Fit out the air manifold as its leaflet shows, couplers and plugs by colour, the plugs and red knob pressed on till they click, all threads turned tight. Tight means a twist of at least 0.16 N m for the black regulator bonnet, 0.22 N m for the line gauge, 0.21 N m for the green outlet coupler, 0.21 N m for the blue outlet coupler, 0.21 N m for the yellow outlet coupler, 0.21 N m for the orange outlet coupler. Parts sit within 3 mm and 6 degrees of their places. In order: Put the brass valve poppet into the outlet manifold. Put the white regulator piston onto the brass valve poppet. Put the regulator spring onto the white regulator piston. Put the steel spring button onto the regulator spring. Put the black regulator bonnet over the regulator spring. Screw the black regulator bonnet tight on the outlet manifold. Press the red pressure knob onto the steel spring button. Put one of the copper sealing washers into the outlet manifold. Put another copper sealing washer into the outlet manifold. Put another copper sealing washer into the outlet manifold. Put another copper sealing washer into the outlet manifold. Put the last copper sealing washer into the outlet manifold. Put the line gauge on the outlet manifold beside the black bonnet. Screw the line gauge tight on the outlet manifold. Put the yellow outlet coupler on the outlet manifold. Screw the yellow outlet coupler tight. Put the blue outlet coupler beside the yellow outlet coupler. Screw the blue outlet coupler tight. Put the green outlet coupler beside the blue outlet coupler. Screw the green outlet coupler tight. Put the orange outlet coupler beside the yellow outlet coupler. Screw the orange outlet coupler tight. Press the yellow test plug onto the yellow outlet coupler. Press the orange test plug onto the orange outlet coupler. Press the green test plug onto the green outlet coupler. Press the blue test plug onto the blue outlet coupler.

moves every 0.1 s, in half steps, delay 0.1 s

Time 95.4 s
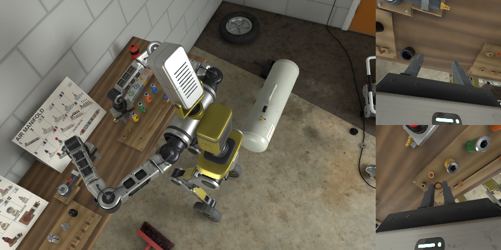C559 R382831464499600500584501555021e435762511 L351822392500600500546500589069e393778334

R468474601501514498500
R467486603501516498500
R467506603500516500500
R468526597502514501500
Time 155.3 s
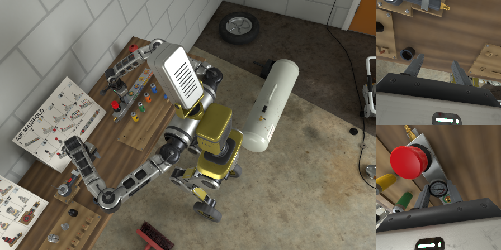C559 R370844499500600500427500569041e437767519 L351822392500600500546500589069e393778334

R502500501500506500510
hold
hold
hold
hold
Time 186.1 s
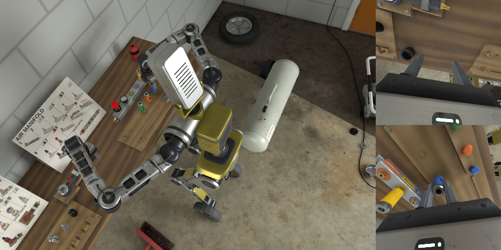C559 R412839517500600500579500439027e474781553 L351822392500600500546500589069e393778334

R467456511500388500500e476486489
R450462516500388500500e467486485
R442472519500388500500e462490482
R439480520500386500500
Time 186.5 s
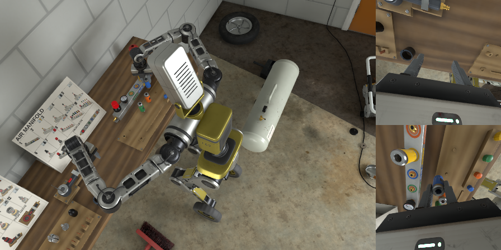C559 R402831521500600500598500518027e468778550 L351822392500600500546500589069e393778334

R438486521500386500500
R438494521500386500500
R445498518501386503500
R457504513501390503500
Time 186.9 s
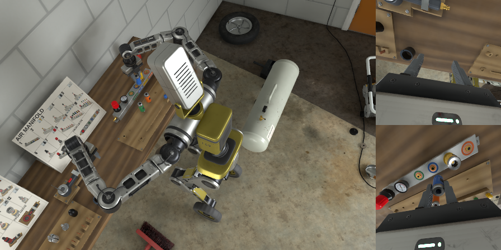C559 R389829525500600499551500586027e458780545 L351822392500600500546500589069e393778334

R472508510502410501500
R485510506500436500500
R495506502500466500500
R497502501
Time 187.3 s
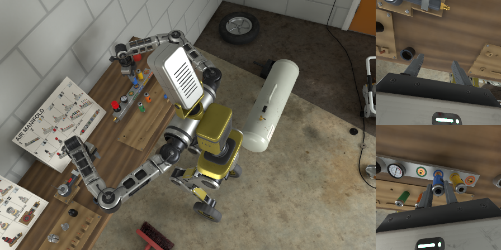C559 R385831526500600500504500600027e455782544 L351822392500600500546500589069e393778334

R500500500502498501500
hold
R500498500500500500500
hold
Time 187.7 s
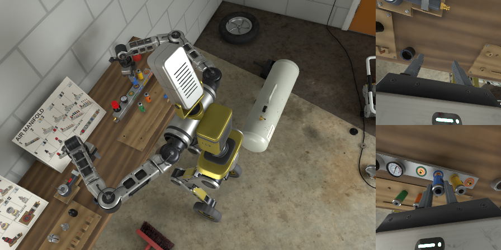C559 R385831527500600500502500600027e455781544 L351822392500600500546500589069e393778334

hold
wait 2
R500504500
R498510499
R500514500
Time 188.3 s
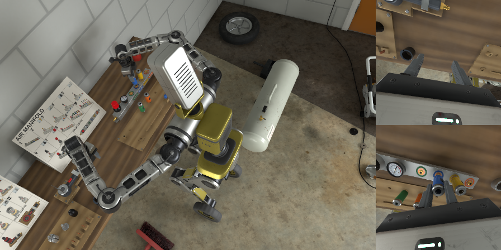C559 R385832526500600500502500600027e454782544 L351822392500600500546500589069e393778334

R500516500
R500514500
R500510500
hold
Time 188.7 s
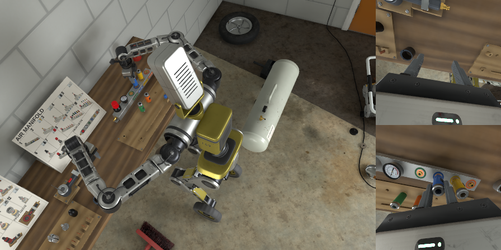C559 R385835527500600500503500600027e454783544 L351822392500600500546500589069e393778334

hold
R500502500499548502500e502492501
R500502500499596502500
R500502500499614502500
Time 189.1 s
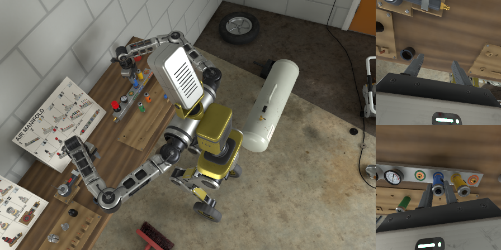C559 R385835527500600500537500593027e455782544 L351822392500600500546500589069e393778334

R500502500499616502500
R500502500499616502500
R500502500499616502500
R500502500499616502500
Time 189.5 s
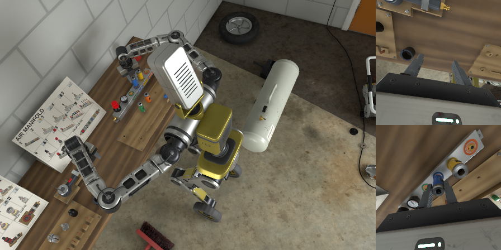C559 R385835527500600500595500532027e455782544 L351822392500600500546500589069e393778334

R500502500499616502500e502490501
R500502500500616500500
R500502500502616501500
R500502500502616501500
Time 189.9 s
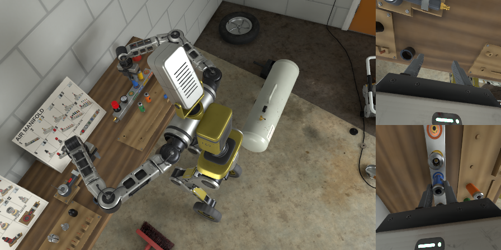C559 R385835527500600500585500448027e455780544 L351822392500600500546500589069e393778334

R500502500500618500500
R500502500500618500500
R500502500502616501500
R500502500500616500500e499488497
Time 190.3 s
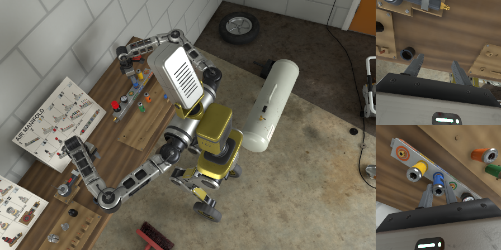C559 R385835526500600500514500401027e455779544 L351822392500600500546500589069e393778334

R500502500500616500500
R500502500501616498500
R500502500501616498500
R500502500500616500500
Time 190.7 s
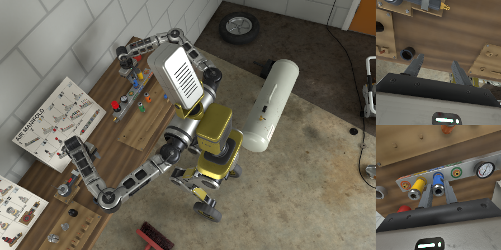C559 R385835526500600500433500426027e455777543 L351822392500600500546500589069e393778334

R500502500500616500500
R500502500501616498500
R500502500498616499500
R500502500498616499500e497488496
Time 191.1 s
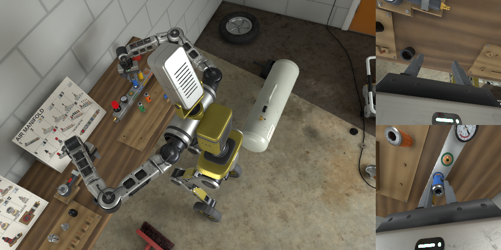C559 R385835526500600500400500503027e455776543 L351822392500600500546500589069e393778334

R500502500498618499500
R500502500498618499500
R500502500498608499500
R500502500498568499500
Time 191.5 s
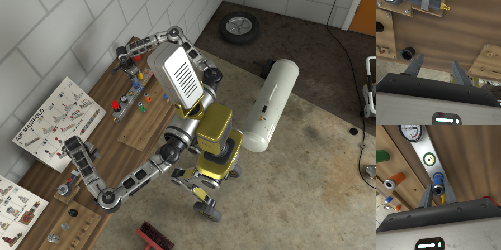C559 R385835526500600500437500578027e455774542 L351822392500600500546500589069e393778334

hold
hold
hold
R501502498498450499511
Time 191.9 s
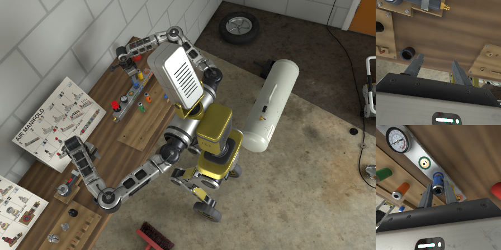C559 R385835526500600500445500584027e455773542 L351822392500600500546500589069e393778334

R501502498498402499500
R500502500498384499500
R499500502500382500500
R500500500500380500500
